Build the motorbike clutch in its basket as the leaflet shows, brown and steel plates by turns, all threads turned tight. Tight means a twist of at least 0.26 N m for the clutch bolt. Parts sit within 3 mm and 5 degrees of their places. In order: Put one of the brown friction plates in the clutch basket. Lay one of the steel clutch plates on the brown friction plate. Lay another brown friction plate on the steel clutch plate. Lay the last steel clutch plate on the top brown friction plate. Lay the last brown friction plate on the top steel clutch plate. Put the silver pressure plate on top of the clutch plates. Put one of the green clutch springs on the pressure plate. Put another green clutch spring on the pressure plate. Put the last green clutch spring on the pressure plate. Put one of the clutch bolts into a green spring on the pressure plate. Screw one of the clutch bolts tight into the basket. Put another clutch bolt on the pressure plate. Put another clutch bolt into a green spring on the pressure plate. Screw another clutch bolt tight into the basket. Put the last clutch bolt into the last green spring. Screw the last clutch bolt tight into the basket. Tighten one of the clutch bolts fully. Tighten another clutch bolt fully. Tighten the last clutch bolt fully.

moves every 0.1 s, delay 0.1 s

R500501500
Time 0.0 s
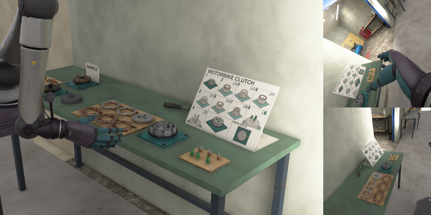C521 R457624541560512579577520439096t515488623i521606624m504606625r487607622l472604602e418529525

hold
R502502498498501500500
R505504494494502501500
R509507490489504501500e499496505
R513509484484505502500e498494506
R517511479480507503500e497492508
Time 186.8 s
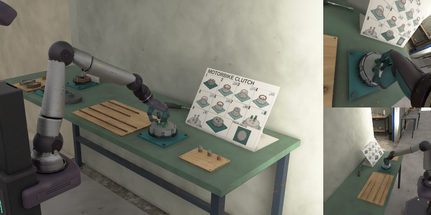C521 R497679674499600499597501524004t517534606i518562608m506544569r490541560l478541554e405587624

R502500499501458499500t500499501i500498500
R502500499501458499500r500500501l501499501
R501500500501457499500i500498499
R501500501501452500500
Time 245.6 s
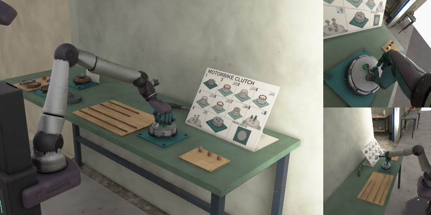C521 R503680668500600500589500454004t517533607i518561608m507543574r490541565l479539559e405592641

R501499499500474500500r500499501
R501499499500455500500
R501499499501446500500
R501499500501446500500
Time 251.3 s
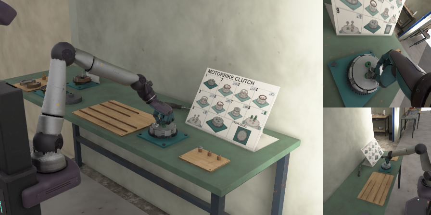C521 R503680669501600502597500477000t517540605i520550606m507545563r490543556l478542551e404590636

R499502497
R499500498t502514492i502488492m500499501r500499501l501499501
R499499498t501504498i500498498m500498504r500498503l500499501
R499496500499500501500t501494502i499509501m499499509r500499505l501497505
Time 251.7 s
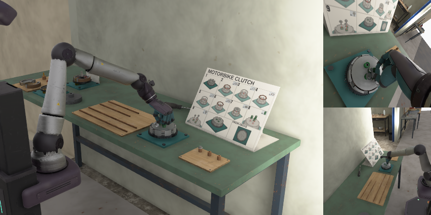C521 R503680668501600501596500471000t517541605i520550606m507545563r490543557l478542551e403591639

R499490500t500490503i498512502m499501508r500498508l501498505
R499485500m500500507l500499504
R500481499t500495500l500500502
R500484499i500502500r500500502l500500502
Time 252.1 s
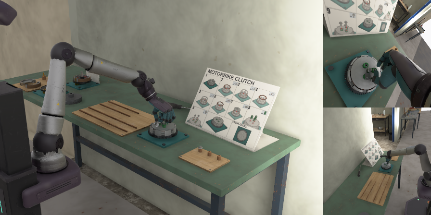C521 R503677668500600500596500471006t517532608i518561608m506544573r490540565l478539557e403591638

hold
Rl500500502
hold
hold
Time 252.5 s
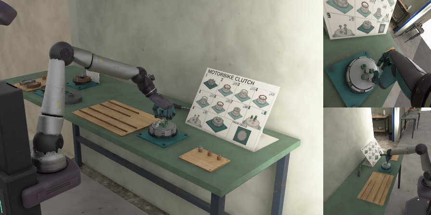C521 R503673668500600500596500471007t518531607i518563608m507543574r490540566l478539559e402590636

R507501493500498500500t499495500i499505500
R516502484500496500500
R532504470500493500500
R545505458500491500500
R555506448500488500500
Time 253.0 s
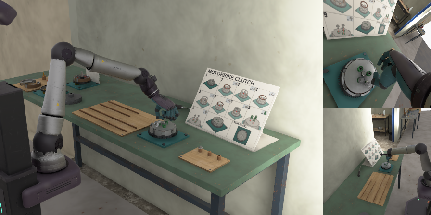C521 R507674664500600500597500475013t517527607i517567608m507543574r490540566l478539559e404590635

R561506442500487499500
R562507440500487499500
R563507440501487499500
R563507440501487499500
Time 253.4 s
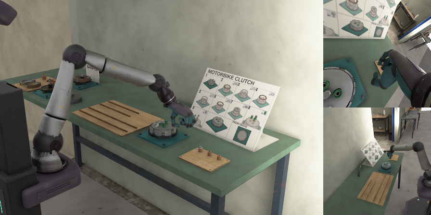C521 R526675647500600500599500488014t517527607i517567608m507543574r490540566l478539559e418592630

R562507440501487499500
R558509444500488499500
R551513450500489500500
R540519461
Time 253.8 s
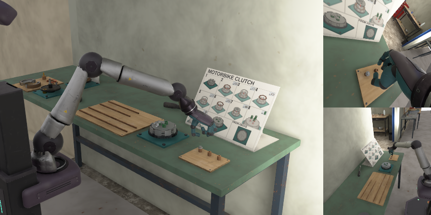C521 R546678629500600500600500502014t517527607i517567608m507543574r490540566l478539559e436597619

R530522471
R519521482500498499500
R512517489
R505511494
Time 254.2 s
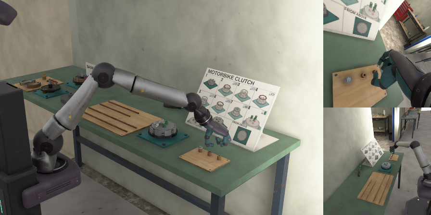C521 R558684618499600500600501509014t517527607i517567608m507543574r490540566l478539559e447605611

R502506497
hold
hold
hold
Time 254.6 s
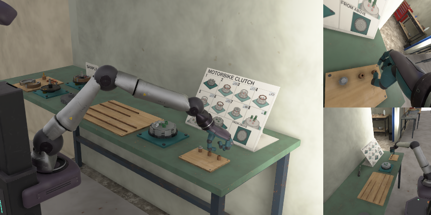C521 R560686616500600500600500510014t517527607i517567608m507543574r490540566l478539559e449606610

hold
hold
R499500501
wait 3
R494499504
R487499511
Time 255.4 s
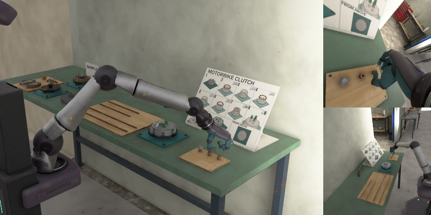C521 R560686617500600500600500510014t517527607i517567608m507543574r490540566l478539559e449606611

R474498522
R463498530
R459498534
R461500532
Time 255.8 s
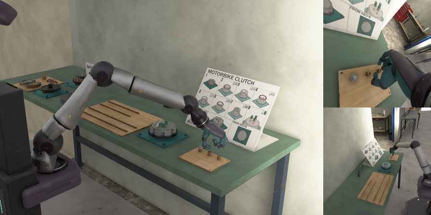C521 R553686622500600500600500509014t517527607i517567608m507543574r490540566l478539559e444602614

R471503524
R481504515
R490503508
hold
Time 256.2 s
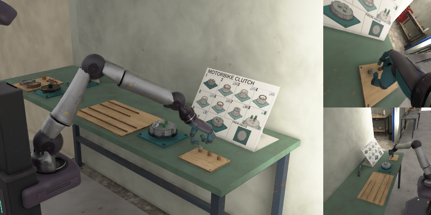C521 R543686631500600500600500509014t517527607i517567608m507543574r490540566l478539559e436597618

hold
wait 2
R499505499
R499509499501500500500
R499514499
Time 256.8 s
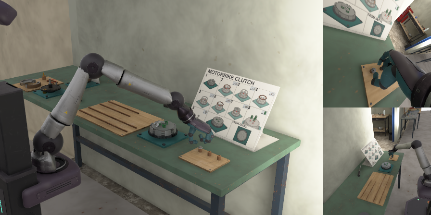C521 R542686632500600500600500510014t517527607i517567608m507543574r490540566l478539559e435597619

R499516499
R499515500
R500511500
R500507500
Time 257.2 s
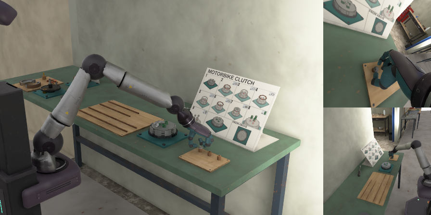C521 R542691632500600501600500509014t517527607i517567608m507543574r490540566l478539559e437598618

hold
hold
Rt501505500i501495500
hold
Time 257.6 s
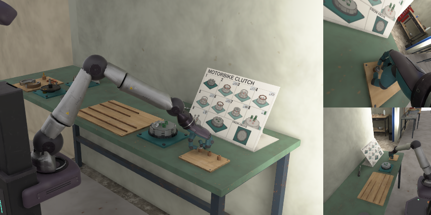C521 R542692632500600501600500509014t517527607i517567608m507543574r490540566l478539559e437599618

Ri501495500
Ri500495500
Rt500498499i500499499
Rt500499498i500498498m500500499r500500499
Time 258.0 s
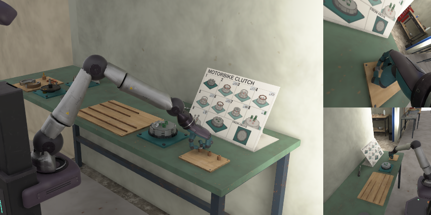C521 R542692632500600500600500510007t518531607i518562608m507543574r490540566l478539559e437599618

Rt500502498i501496497m500500497r500500497l501500497
hold
Rt500504500i501495499m500500497r500500497
Rt500503499m500500497r500500497l501501498
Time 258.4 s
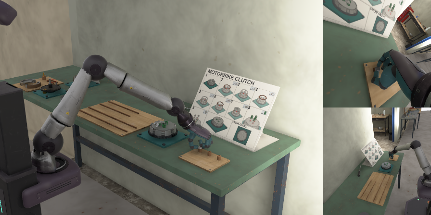C521 R542692632500600500600500510006t518531605i518561607m507543572r490540564l479539557e437599618

Rt500504499i501495499m500500497l501501498
Ri501494498m500500497r500500497l500500498
Rm500500497r500500497l500500498
Rm500500497l500500498
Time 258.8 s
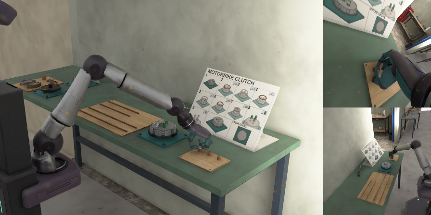C521 R542692632500600500600500510005t518532606i519560608m507543568r490540561l479540555e437598618

Rm500500497r500501497l500501498
R499500500
R499498500m500501498l500501498
R499493500
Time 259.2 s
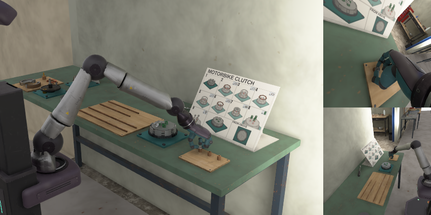C521 R542692632500600501600500510005t518532606i519560608m507544564r490541557l479541552e437598618

R498486501r500501499l500501499
R495477504
R491470509
R484467518m500500501r499501501l501499501
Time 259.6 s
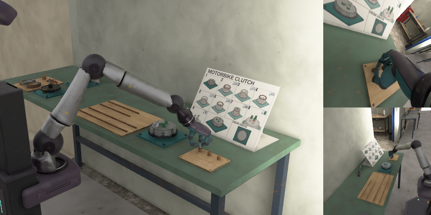C521 R542688632500600500600500510004t518533606i519559607m507545563r490542556l478542551e436597618

R477468528
R468475540m500500502r500500502l501499502
R461482548
R455488555
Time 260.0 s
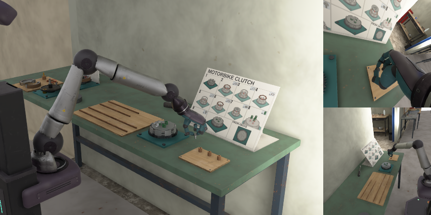C521 R535678640500600501600500510004t518533607i519559607m507544564r490542557l479541552e427593621

R453491558
R453493559
R454494558
R458497552
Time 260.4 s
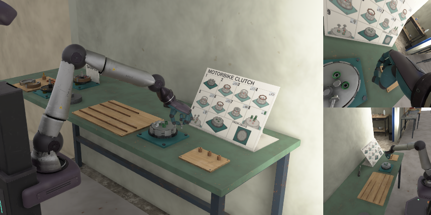C521 R521674658500600501600500509004t518533607i519559607m507545565r490542558l479541553e415590627

R464500543
R473504532
R482507521
R490508512
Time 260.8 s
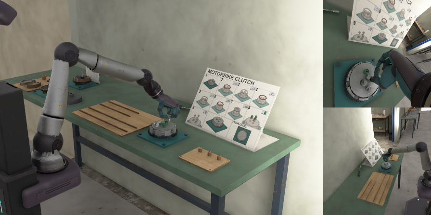C521 R508674673500600500600500509004t518533607i519559607m507545565r490542558l479541553e408589631

R494508506
R497506503
hold
hold
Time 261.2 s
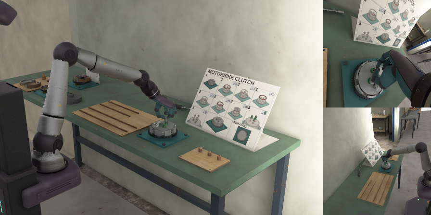C521 R505676677500600500600500509004t518533607i519559607m507545565r490542558l479541553e407589632

Rt501503498i500496499m500500501r500500501l500500501
hold
hold
hold
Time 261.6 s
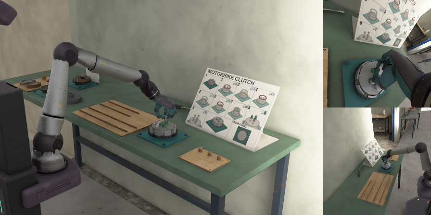C521 R505676677500600500600500509004t518533606i518559608m507544566r490542559l479541553e407589632

hold
hold
hold
R500501498
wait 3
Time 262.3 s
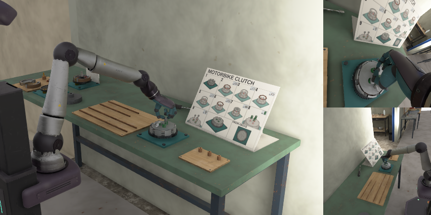C521 R505676677500600500600500510004t518533606i518559608m507544566r490542559l479541554e407589632

hold
R501501501
R501502502
hold
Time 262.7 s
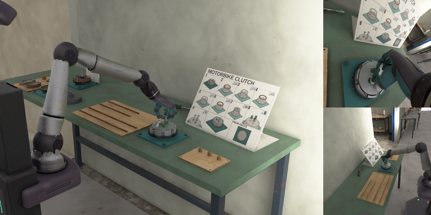C521 R506676677500600500600500510004t518533606i518559608m507544566r490542559l479541554e407589632

R500503501
hold
hold
hold
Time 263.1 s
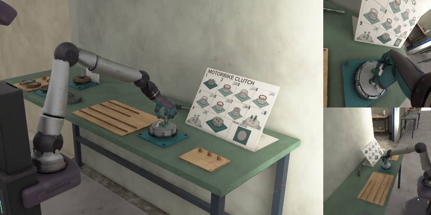C521 R506677677500600500600500510004t518533606i518559608m507544566r490542559l479541554e407590633

hold
hold
R500502499
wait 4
R500501499
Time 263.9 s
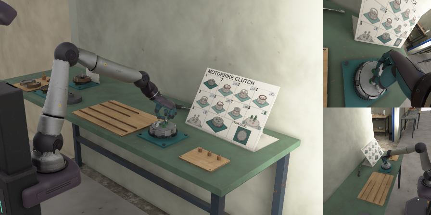C521 R506677677500600500600500510004t519533606i518559608m507544566r490542559l479541554e407590633

R500502499
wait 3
R500503498
R500504497
R500506496
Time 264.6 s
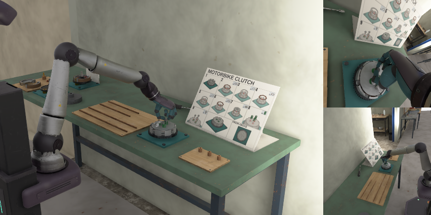C521 R506678677500600500600500510004t519533606i518559608m507544566r490542559l479541554e408590633

R500506495500503500500
R499506496500521500500
R499504495499541501500
R498503496499559501500t498503498
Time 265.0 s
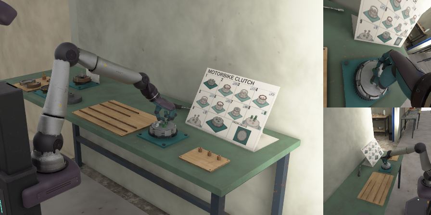C521 R506679677500600501600500505004t520533606i518559608m507545566r490542559l479541554e407590635

R498503496499568500500
R497503496499572499500
R497502497499573499500
R497503498499574500500
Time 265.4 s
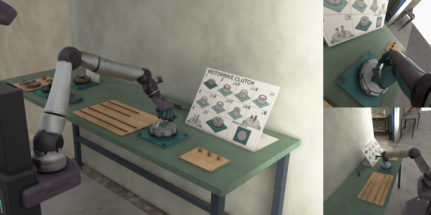C521 R506679677500600501581501441004t520533606i518559608m507545566r490542559l479541554e406599653

R496503498499572500500
R496503499499555501500
R496503499500533501500
R497503499500514501500
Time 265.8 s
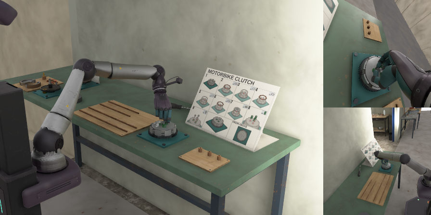C521 R506679677501600500516500401004t520533606i518559608m507545566r490542559l479541554e419615666

hold
Rt497503498i501495498
hold
Rt498502499i500497499
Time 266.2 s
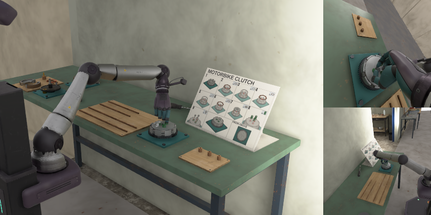C521 R505679677500600500505500400004t520533606i518559608m507545566r490542559l479541554e422618666

Rt500501500i500499500
Rt500498500i500502500
Rt500496500i499504500
Rt499495501i499505500
hold
Rt499500500i500503500m500500502r500499502l500500501
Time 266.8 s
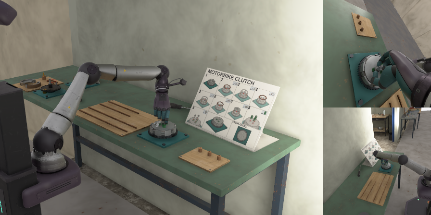C521 R505680677500600500504500400011t519528607i518563608m507545566r490542559l479541554e422618666

R499500499m500499505r500498503
R499499499t499501499m500500505r500499505l500499502
R499496499m500499505
R500494499500492500500t499502500i500499499m499500504r500500504l500499505
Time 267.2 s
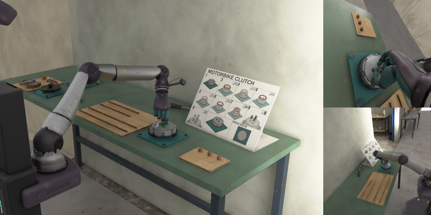C521 R505680677500600500504500400011t518529606i518566608m507544571r490540563l478540555e421618666

R501495499500470500500t499504499i500496498m499500502r500500501l501499503e476475488
R501497498500448500500t499502500i500499499m500500501r500500501l500499503
R500499498500433500500t500503499i501496499m500500499r500500499l501500500
R500500498500427500500t501506498i501494498m500500497r500500497l500500498
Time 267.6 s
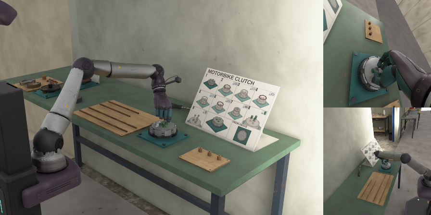C521 R505678676500600500537500407007t517531606i518564607m506544574r490540566l479539559e416612664

R500501499500425499500t501508497i501492497l501500497
R500501499500425499500t500498501i500501501m500500502r500500501l500500501
R500501498500429499500t500500499i500501501m500500502r500500502l500500501
R501501498501433499500t500502499i500498500m500500498r500501498l500501499
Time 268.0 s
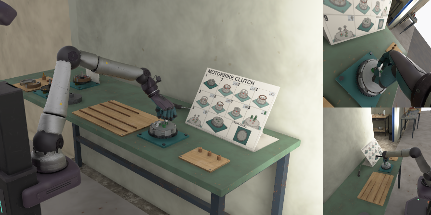C521 R505678676499600500593501464002t518534605i519559606m506543572r490540564l479539558e406596648

R500501500501439499500t500506498i500494498m500500497r500500497
R501499499501445499500t499499502i499502502m500500502r500500502l500500502
R501499499501449499500t499497502m500500502r500499503l500500502
R502500499501451499500t499497502m500500502
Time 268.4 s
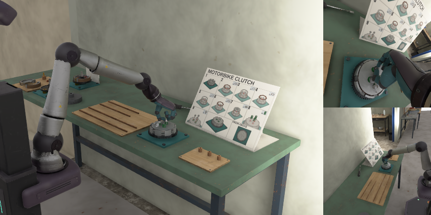C521 R505679676498600499595502530001t518535605i518559607m506543572r491540564l479539558e410589629

R502500500501450499500i500502501m500500502l500500501
R502500501501449499500
R501500501501443500500
R500500501502436500500
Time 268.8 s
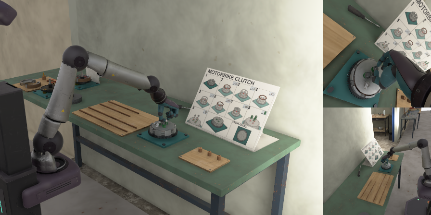C521 R506678676500600498565502576005t517533607i518561608m506543574r491540566l479539559e420589616

R501499501502429501500
R501499501502426501500i500499500
R500500501502425501500i500499499
R499501500502425501500
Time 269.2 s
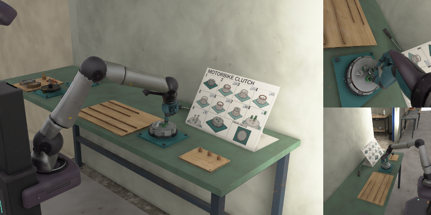C521 R506678677500600499494501600005t517532607i518561608m506543575r491540566l479539560e437597607

R499502499501425501500
R499503499500426501500t500503499i500497500
R499504499499444501500t500505499i500495500
R499503499499466501500
